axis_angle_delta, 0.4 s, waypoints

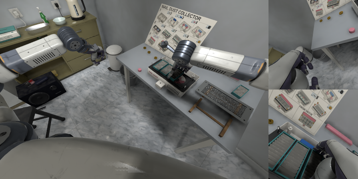R 610 -110 82, 3 9 -100, 83 -55 -3, 96, tips 16 -12 123, 21 99 124, 4 99 125, -12 99 122, -28 91 109. L 557 342 104, 0 0 -100, -99 13 0, 11, tips 17 -29 106, 18 -66 108, 7 -43 74, -10 -40 66, -21 -40 59. Base. Head 14 54. Camera 120 18 522, 57 14 -81, 25 -97 0

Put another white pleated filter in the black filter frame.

right position: 0.0 0.4 -0.5; rotation: -0.99 0.11 -0.02 3.6; gripper: 8.1; thumb: -0.1 1.6 0.4; index: 0.0 -0.8 0.1; middle: 0.0 -0.5 0.0; ring: 0.0 -0.1 0.0; little: 0.0 0.0 0.0
left position: 0.0 0.0 0.0; gripper: 1.1; thumb: 0.0 0.1 0.0; index: 0.0 0.0 0.0; middle: 0.0 0.0 0.0; ring: 0.0 0.0 0.0; little: 0.0 0.0 -0.1
base: 0.0 0.0 0.0
head: 0.0 -0.1
